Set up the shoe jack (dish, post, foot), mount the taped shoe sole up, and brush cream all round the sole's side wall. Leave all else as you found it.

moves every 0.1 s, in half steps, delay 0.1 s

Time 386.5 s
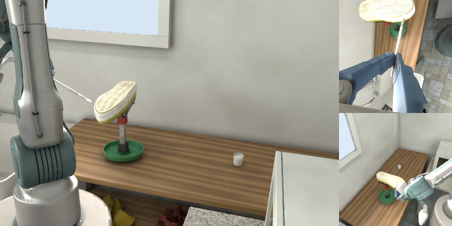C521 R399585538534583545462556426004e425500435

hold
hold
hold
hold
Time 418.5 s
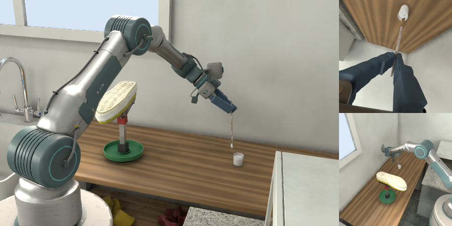C521 R562619566577561481525499597004e469541502

hold
hold
R506500494
R514504492
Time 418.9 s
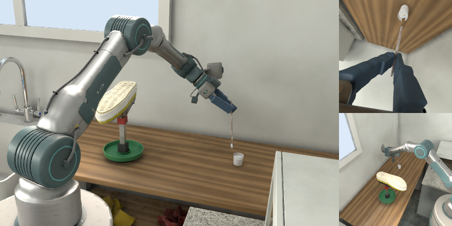C521 R563619566577561481525499597004e469541502

R525514490
R529522488500502500500
R521528490
R510534492
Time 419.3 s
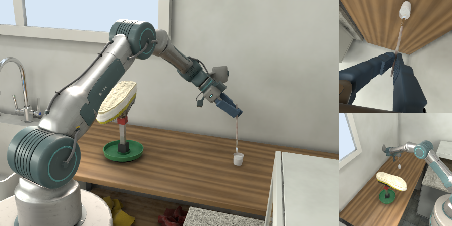C521 R568623564576562480526499597004e472544503

R503534495
R501532498
R499524497
R499514497
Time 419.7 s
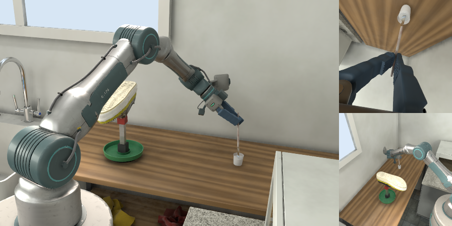C521 R570631564576561480526499597004e474548504

hold
hold
R496488500
R496476500
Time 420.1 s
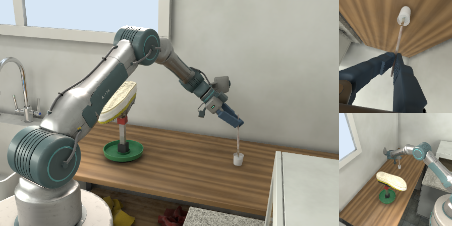C521 R570632563576561480526499597004e474548505

R493456500
R488438500
R472424503500496500500
R452420505498492499500
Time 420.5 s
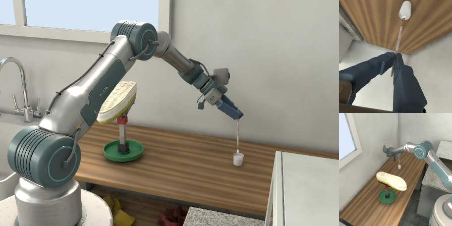C521 R568622564577561481525499597004e473544503

R425428507494486501500
R406440509491482504500
R399448510486478503500
R398450511483472504500
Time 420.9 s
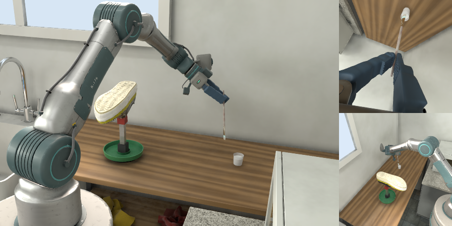C521 R551608566578561487513504599004e462532497

R398450511481468504500
R399450510476466504500
R398450511476464501500
R398450511477462499500
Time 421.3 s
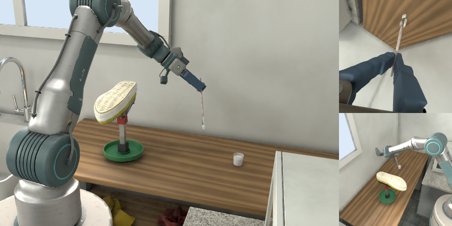C521 R529597568579561497488520597004e449520489

R400450512478462501500
R400450512479462499500
R400450512479460496500
R400448512479460496500
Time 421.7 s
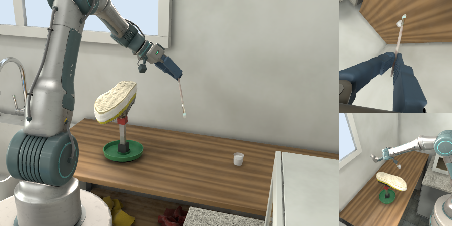C521 R507587571579560511462535585004e438512479

R400448512482460495500
R400450512483460494500
R400452512482458491500
R398454511482458491500
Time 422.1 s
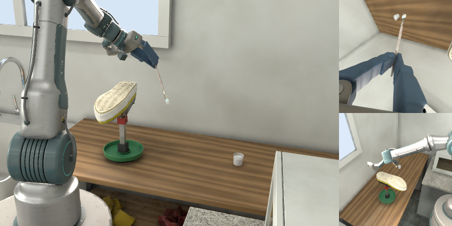C521 R482575574577558528439551561004e428506466

R396458507482458491500
R394466504482458491500
R391474500481458488500
R389482496480458487500
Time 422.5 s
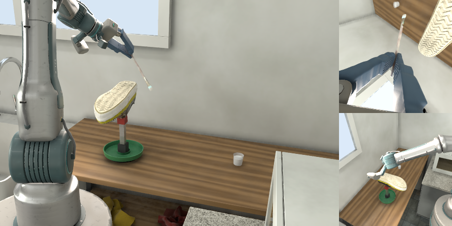C521 R461568575571557542430562535004e425503459

R388490490478456486500
R388500486477456483500
R390508483479458484500
R391514481481460485500
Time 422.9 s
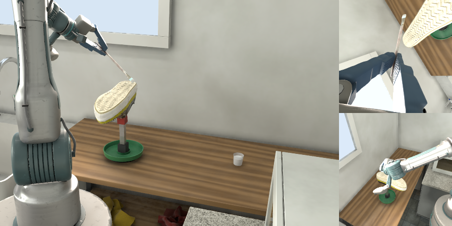C521 R437567572562556555433574502004e422502451

R392518476481462488500
R393524475483464489500
R396528474486468491500
R409532475488472493500
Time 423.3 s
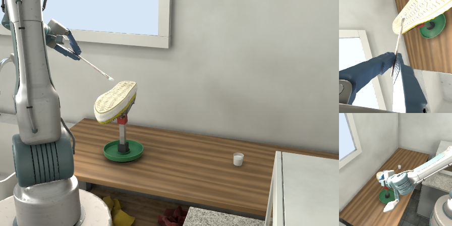C521 R413572567552557563444579474004e419501447

R452532482492484495500
R496530488496494500500
R511518493497498501500
hold
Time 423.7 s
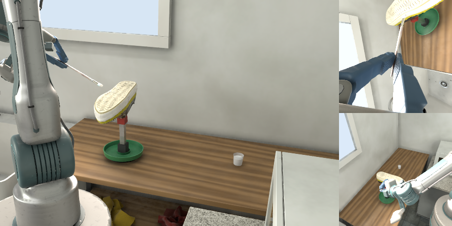C521 R405579564547559566450579465004e418501447

hold
hold
hold
hold
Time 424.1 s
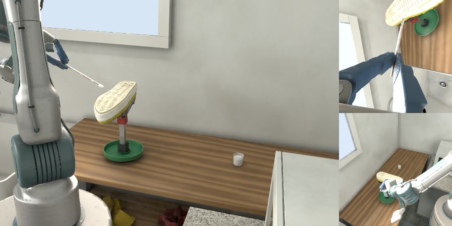C521 R405579564547559565450579464004e418501447

R504498498
R505498496
hold
hold
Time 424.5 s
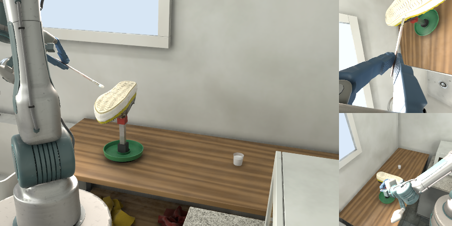C521 R405579564547559565450579464004e418501447

hold
hold
hold
hold
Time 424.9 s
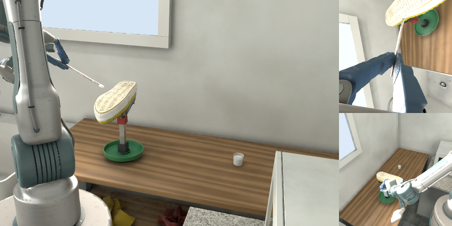C521 R405579564547559565450579464004e418501447

hold
hold
hold
hold
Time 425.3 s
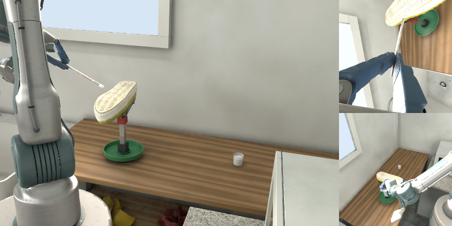C521 R405579564547559565450579464004e418501447

hold
hold
hold
hold
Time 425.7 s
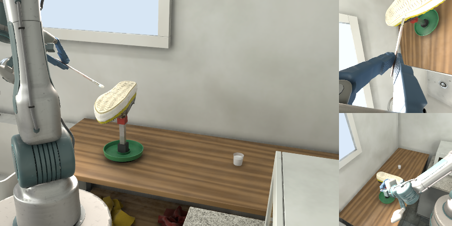C521 R405579564547559565450579464004e418501447

hold
hold
hold
hold
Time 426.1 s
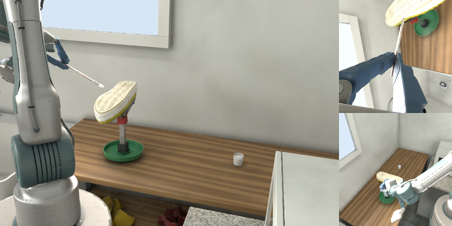C521 R405579564547559565450579464004e418501447

hold
hold
hold
hold
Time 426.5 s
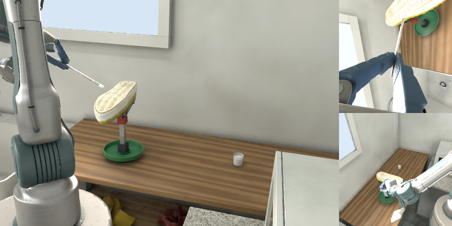C521 R405579564547559565450579464004e418501447

hold
hold
hold
hold
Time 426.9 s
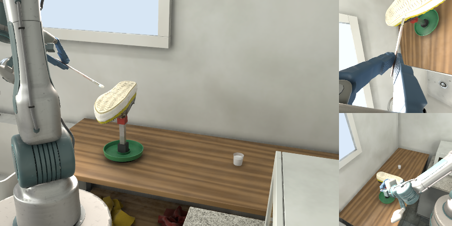C521 R405579564547559565450579464004e418501447

hold
hold
hold
hold
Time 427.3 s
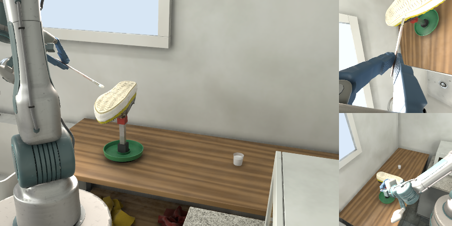C521 R405579564547559565450579464004e418501447

hold
hold
hold
hold
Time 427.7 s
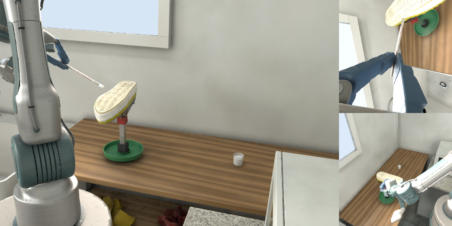C521 R405579564547559565450579464004e418501447

hold
hold
hold
hold
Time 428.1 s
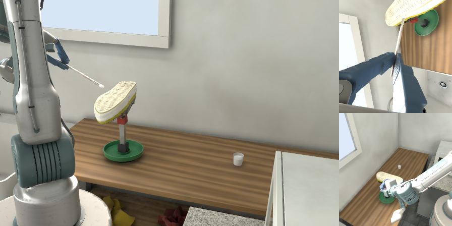C521 R405579564547559565450579464004e418501447

hold
hold
hold
hold
